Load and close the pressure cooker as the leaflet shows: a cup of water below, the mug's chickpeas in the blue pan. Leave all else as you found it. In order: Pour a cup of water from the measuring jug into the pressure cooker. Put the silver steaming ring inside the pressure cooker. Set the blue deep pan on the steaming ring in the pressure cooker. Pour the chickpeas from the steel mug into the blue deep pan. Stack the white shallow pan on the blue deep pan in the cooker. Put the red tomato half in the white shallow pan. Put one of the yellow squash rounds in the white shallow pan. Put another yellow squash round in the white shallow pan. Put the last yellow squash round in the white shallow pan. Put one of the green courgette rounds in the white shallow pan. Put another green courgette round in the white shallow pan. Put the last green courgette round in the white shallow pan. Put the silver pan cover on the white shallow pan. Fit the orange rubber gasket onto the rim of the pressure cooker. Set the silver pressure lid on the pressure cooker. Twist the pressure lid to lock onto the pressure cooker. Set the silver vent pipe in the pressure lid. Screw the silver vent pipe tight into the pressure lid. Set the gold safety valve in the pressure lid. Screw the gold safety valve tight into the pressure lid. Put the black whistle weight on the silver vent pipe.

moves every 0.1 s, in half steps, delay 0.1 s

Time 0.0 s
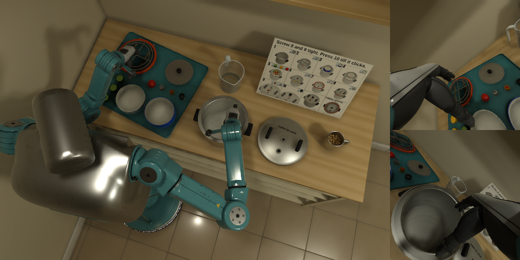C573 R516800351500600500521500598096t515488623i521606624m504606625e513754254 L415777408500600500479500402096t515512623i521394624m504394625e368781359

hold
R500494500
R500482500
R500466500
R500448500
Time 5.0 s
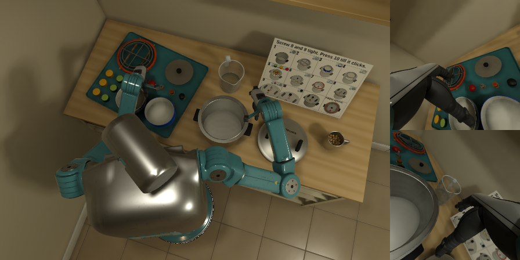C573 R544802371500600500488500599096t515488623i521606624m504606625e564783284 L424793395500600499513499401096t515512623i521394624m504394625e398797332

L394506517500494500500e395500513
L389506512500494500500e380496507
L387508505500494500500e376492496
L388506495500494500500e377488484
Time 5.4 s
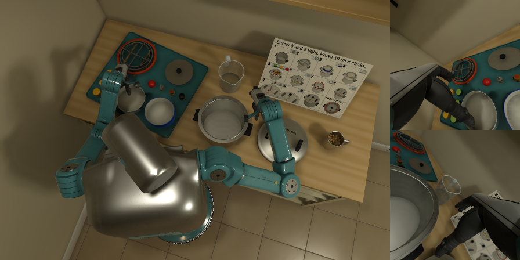C573 R544802371500600500488500599096t515488623i521606624m504606625e564783284 L402794399500600499517499401096t515512623i521394624m504394625e377797334

L390506485500494500500e397494471
L393506471500494500500
L396506459500494500500
L402506449500494500500
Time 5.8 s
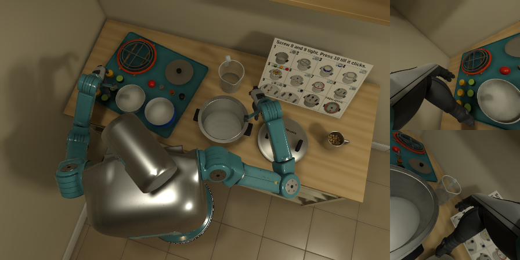C573 R544802371500600500488500599096t515488623i521606624m504606625e564783284 L376795394500600499522499402096t515512623i521394624m504394625e352798325

L406508439499494502500
L411508433499494502500e432504424
L414506430499494502500e413486412
L424504434500494500500e410470409
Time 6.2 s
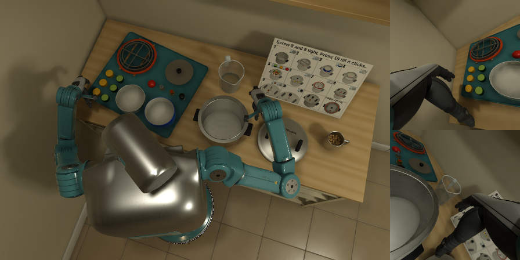C573 R544802371500600500488500599096t515488623i521606624m504606625e564783284 L356797381500600500526500403096t515512623i521394624m504394625e337798309

L437504444e424464412
L457502458e448470433
L474502474e469478459
L488502488499498502500e486488481
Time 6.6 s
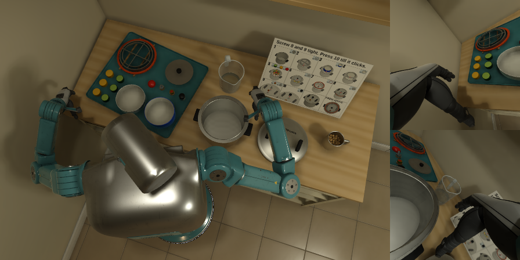C573 R544802371500600500488500599096t515488623i521606624m504606625e564783284 L345797371500600500528500404096t515512623i521394624m504394625e326793296

hold
L500500500
hold
hold
Rt500497499i500504498m500502499
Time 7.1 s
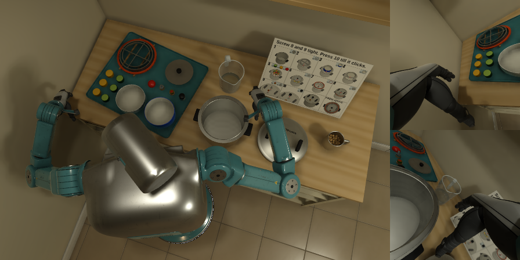C573 R544802371500600500488500599096t515488623i521606624m504606625e564783284 L343798370499600500528500404096t515512623i521394624m504394625e324792294

Rt500489495i500513494m500508496
Rt500481489i500519488m500517490
Rt500480486i500521484m500518487
Rt500486488i500514487m500515488
Rt499493493m500509492
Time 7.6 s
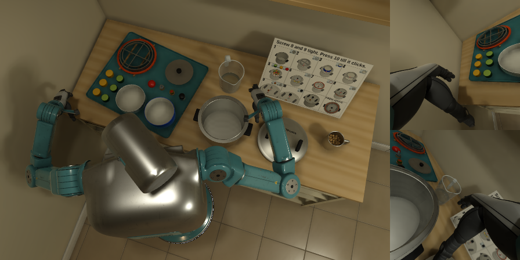C573 R544802371500600500488500599096t515471614i521622615m504621617e564783284 L343798370499600500528500404096t515512623i521394624m504394625e324792294

Rt498497496
Rt499499498m500502498
Rt501502502i500497503m500497503
R500500506500500504500t502504505i500495505m500495505
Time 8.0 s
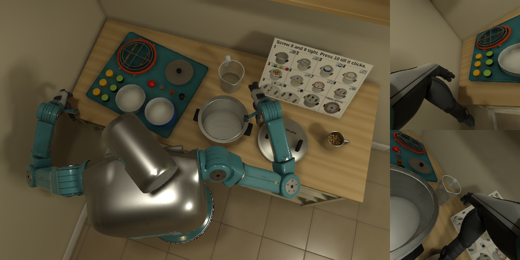C573 R544802371500600500488500599096t514464606i521630607m504630609e564783284 L343798370499600500528500404096t515512623i521394624m504394625e324792294

R499500513501502509500
R499500523500504515500t500504504i500495504m500496503
R499502534500504522500i500497502m500498501
R496504546499504528500t500511506i500490505m500494502
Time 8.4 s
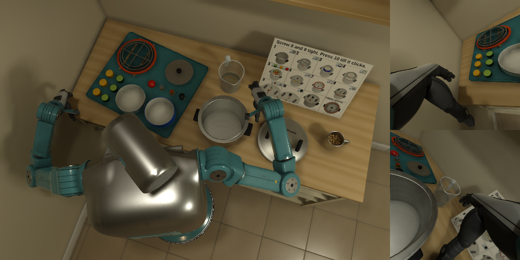C573 R543802375492600500490499600096t515469612i521624612m504624614e564783287 L343798370499600500528500404096t515512623i521394624m504394625e324792294

R496504552499506534500t500502501i500499501m500499501
R497504555500508537500t500507503i500494503m500496501
R497504555500508537500t500496497i500504498m500502499
R497506555501508535500m500502499
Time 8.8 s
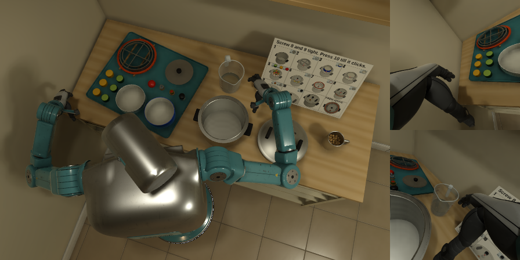C573 R542802384471596500494498600096t515474615i521620615m504622615e565783293 L343798370499600500528500404096t515512623i521394624m504394625e324792294

R497506555501506535500
R495506554503506536500i500502499
R495506554503508536500
R495508554500508537500
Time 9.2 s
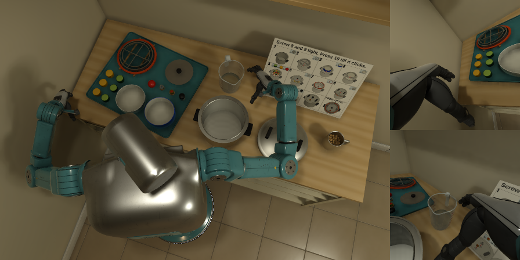C573 R540803396447585502499497600096t515471612i521622613m504623614e564785302 L343798370499600500528500404096t515512623i521394624m504394625e324792294

R497508555500508537500
R495508554501508535500
R493506553501508535500
R493506547500506530500
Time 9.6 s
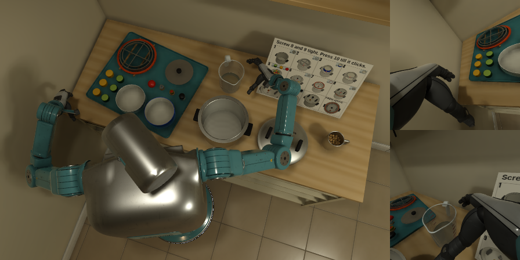C573 R538804408426568505506498600096t515471612i521623613m504623614e559789312 L343798370499600500528500404096t515512623i521394624m504394625e324792294

R495506539500504526500
R497504529499504517500
R499502519500504511500
hold
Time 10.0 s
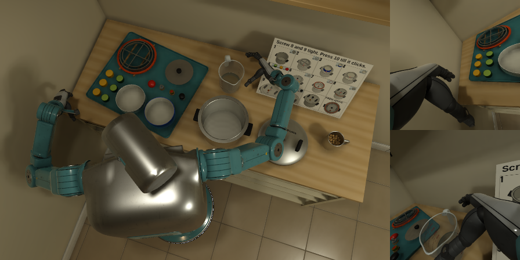C573 R537804416415552508509500600096t515471612i521623613m504623614e554791321 L343798370499600500528500404096t515512623i521394624m504394625e324792294

hold
R500500500500500500500
hold
hold
R494510500
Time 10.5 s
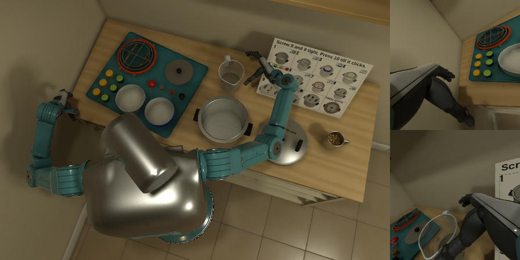C573 R536805417414550508510500600096t515471612i521623613m504623614e553791322 L343798370499600500528500404096t515512623i521394624m504394625e324792294

R487522499
R476542501500498500500
R466556503
R464558503499498502500
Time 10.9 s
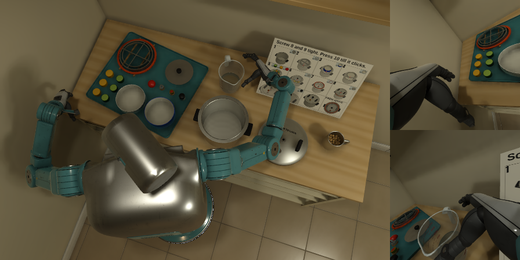C573 R533811417414550508509500600096t515471612i521623613m504623614e551793322 L343798370499600500528500404096t515512623i521394624m504394625e324792294

R469554502
R473548502
R478542502
R478540502
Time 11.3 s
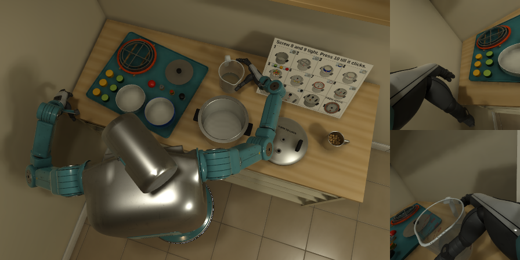C573 R526822418413549507508500600096t515471612i521623613m504623614e546798322 L343798370499600500528500404096t515512623i521394624m504394625e324792294

R478538502
R482532501
R487524501
R493514501
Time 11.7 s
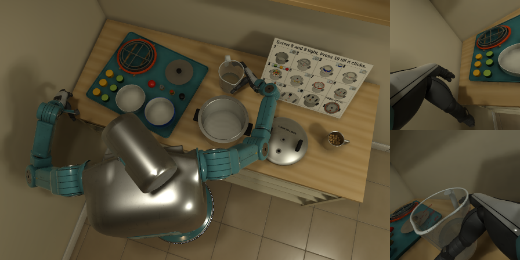C573 R522829418413549507508500600096t515470612i521623613m504623614e542800322 L343798370499600500528500404096t515512623i521394624m504394625e324792294

hold
hold
hold
Rt500497499i500495504m500495504
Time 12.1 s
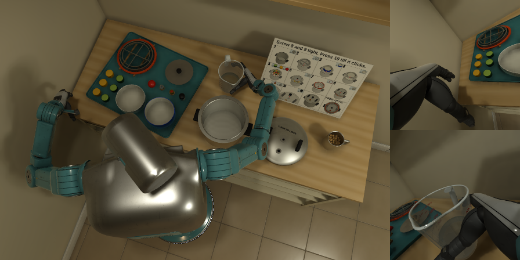C573 R522830418413550507508500600096t515470612i521623613m504623614e541801323 L343798370499600500528500404096t515512623i521394624m504394625e324792294

Rt500497498
Ri500494504m500495504
Ri500493504m500495503
Ri500499501m500495504
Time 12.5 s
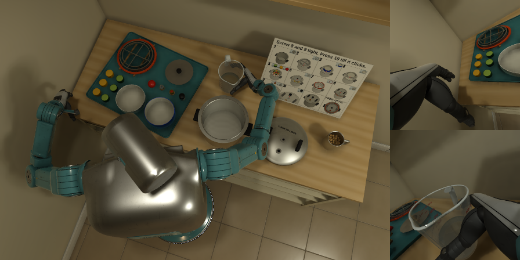C573 R522830418413550507508500600096t515468610i521616618m504618619e541801323 L343798370499600500528500404096t515512623i521394624m504394625e324792294

Rm500495503
Rm500495503
Rm500494503
Rm500495503
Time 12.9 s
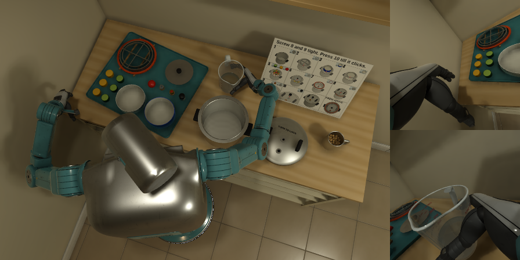C573 R522830418413550507508500600096t515468610i521617618m504612622e541801323 L343798370499600500528500404096t515512623i521394624m504394625e324792294

Rm500495502
Rm500495501
Rm500495501
Rt500501500i500497501m500501500
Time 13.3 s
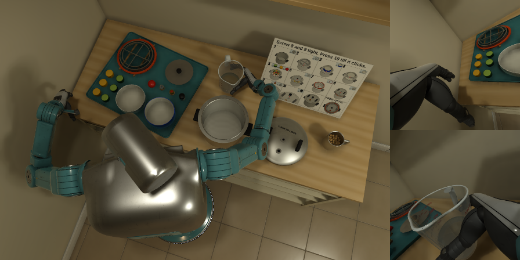C573 R522830418413550507508500600096t515468610i521617618m504607625e541801323 L343798370499600500528500404096t515512623i521394624m504394625e324792294

Rt500510506i500489504m500496501
Rt501521511i499481506m500491501
Rt501529512i499477506m500487501
Rt501523508m500487501
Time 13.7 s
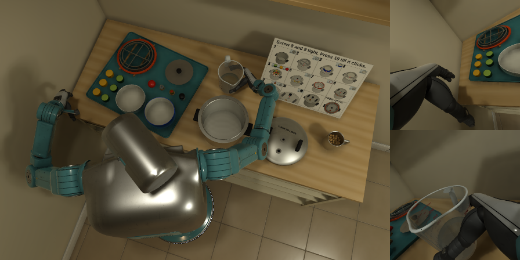C573 R522830418413550507508500600096t515480618i521605622m504603625e541801323 L344798370499600500528500404096t515512623i521394624m504394625e324792294

Rt501524507i500474507m500477499
Rt499530505m500477498
Rt498532505i500473505m500477498
Ri499472504m500482498
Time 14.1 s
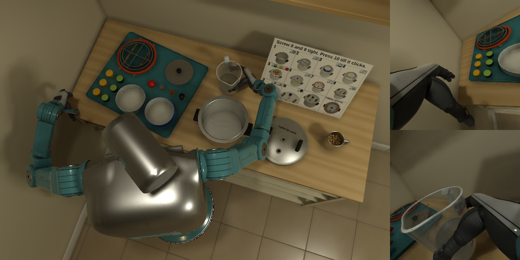C573 R522830418413549508509500600096t517481620i522605625m504597626e541801323 L343798370499600500528500404096t515512623i521394624m504394625e324792294

hold
hold
Rt497533505
hold
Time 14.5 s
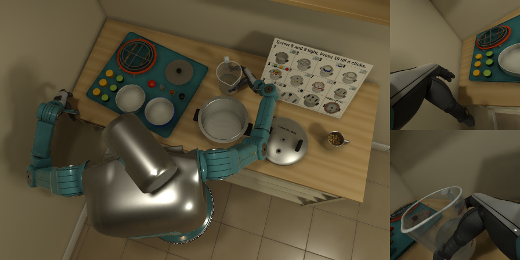C573 R522830418413549507509500600096t516481620i522606624m504598626e541801323 L343798370499600500528500404096t515512623i521394624m504394625e324792294

hold
R498498499
R498488499
R500468500t497531504m500481499
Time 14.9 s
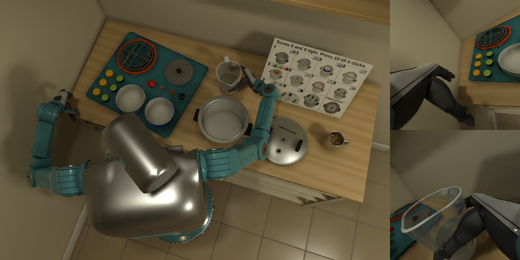C573 R522829418413549507509500600096t516481620i521607624m504598626e541801323 L343798370499600500528500404096t515512623i521394624m504394625e324792294

R502442501501502498500
R509418493503506499500
R517404481505514498500t499528504m502478499
R526402469508522497500
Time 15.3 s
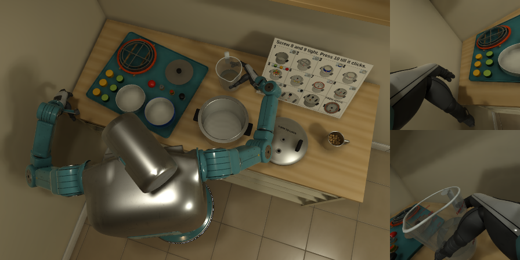C573 R523817417414550510512500599096t514483621i521608623m503600626e545800320 L343798370499600500528500404096t515512623i521394624m504394625e324792294

R532416459508528497500
R534430454510532498500
R534440454510534498500t499526504m501477499
R534452454510534496500
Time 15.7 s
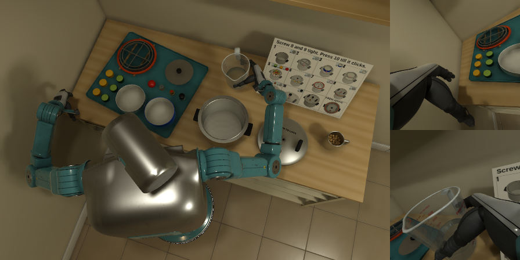C573 R530801410420552532533493594096t514483621i522608623m504600626e552798304 L344798370499600500528500404096t515512623i521394624m504394625e324792294

R534462454510534496500
R533472453512534496500
R533482453512534496500
R534492454510534496500i498467506
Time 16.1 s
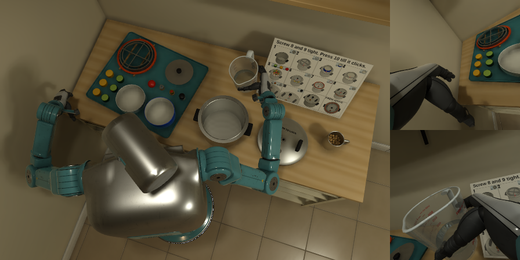C573 R538793401433550555555484582096t514483621i522608623m504600626e550801289 L344798370499600500528500404096t515512623i521394624m504394625e324792294

R534500455510532498500
R532504455510532498500
R532506455510534496500
R532508455509534493500t499525504i499467505m501476499
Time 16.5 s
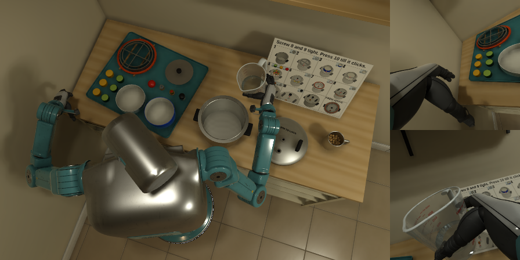C573 R546794392451547573573477564096t514483621i521608623m503600626e537807278 L344798370499600500528500404096t515512623i521394624m504394625e324792294

R532512455509534495500e423522466
R532522455510534496500e427514463
R531532457510534496500e421510467
R526544463508530497500e423508477
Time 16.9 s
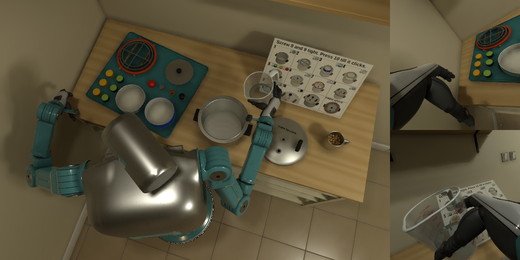C573 R555798381476542587587469539096t515483621i521608623m503600626e517813268 L344798370499600500528500404096t515512623i521394624m504394625e324792294

R517560475505520498500e438504483
R510560487503510499500e463502489
R504542495503504499500e483498493
R501522498e495498496
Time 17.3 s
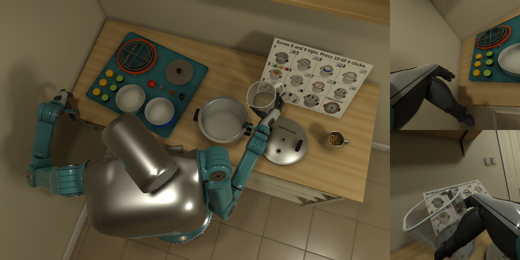C573 R558809378485540590590467529096t515483621i520608623m503600626e508813266 L344798370499600500528500404096t515512623i521394624m504394625e324792294

R498508499500500500500e501498498
hold
hold
hold
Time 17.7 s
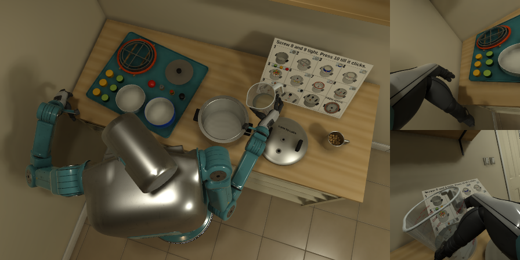C573 R558811378485540590590467529096t515483621i520608623m503600626e507813265 L344798370499600500528500404096t515512623i521394624m504394625e324792294

Ri499465505m502476499
hold
hold
R499494497503500497500
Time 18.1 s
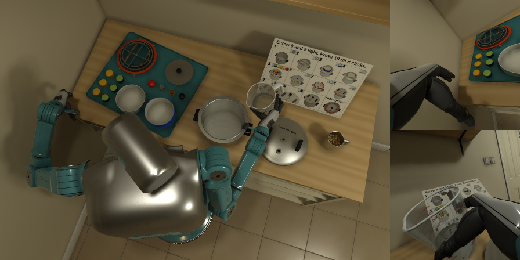C573 R558811378485540590590467529096t515483621i520608623m503600626e508813265 L344798370499600500528500404096t515512623i521394624m504394625e324792294

R497490497507498494500
R494484493512496488500
R492476492516494483500
R489472489520494478500
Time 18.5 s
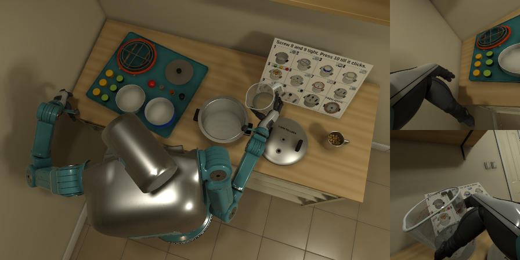C573 R557808377486535592587460528096t515483621i520608623m503600626e509812263 L344798370499600500528500404096t515512623i521394624m504394625e324792294

R488468488523494477500
R489468489523492477500
R489468491523492475500
R486468488523494475500
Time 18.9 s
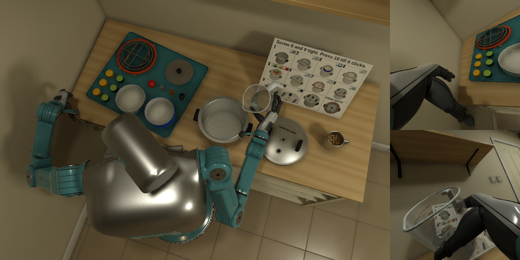C573 R554801375486521597576439524096t515483621i520608623m503600626e517807257 L344798370499600500528500404096t515512623i521394624m504394625e324792294

R482466486522496472500
R479468487520498472500
R479472487520498473500i499464505
R481474488516498476500
